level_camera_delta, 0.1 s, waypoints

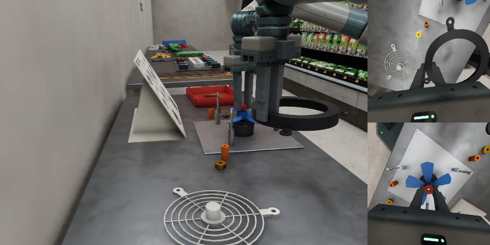R 185 267 956, 0 100 0, -87 0 -49, 29. L 178 198 631, -1 100 0, 85 1 53, 23. Camera 1189, -1 32 95, 100 3 0

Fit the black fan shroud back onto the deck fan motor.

R500500501500594500490 L500500500500500500477
